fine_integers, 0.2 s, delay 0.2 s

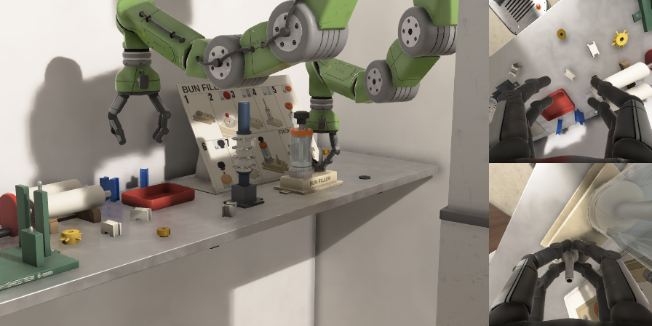R 518 -426 50, 0 0 -100, 82 57 0, 0, tips 20 -4 143, 18 10 147, -18 6 144, -18 -9 146. L 618 135 194, 0 0 -100, 60 80 0, 60, tips 18 38 147, 18 -38 147, -18 -37 147, -18 37 147. Base. Camera -535 1252 466, 60 -77 -20, -79 -61 0
51765,-42582,4960,-14613,-27801,-48,0,2039,-391,14303,1842,1043,14664,-1842,616,14403,-1842,-869,14587,61760,13453,19373,9873,29821,-17,6043,1842,3817,14683,1842,-3826,14659,-1842,-3744,14662,-1842,3747,14662,0,0,0

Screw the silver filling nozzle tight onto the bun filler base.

51632,-42627,4875,-14548,-27822,-45,1537,1911,-1583,14676,1842,1448,14633,-1842,1539,14610,-1842,-1592,14666,61727,13428,19399,9875,29826,-11,6070,1842,3861,14665,1842,-3836,14652,-1842,-3725,14655,-1842,3727,14655,-5,6,3
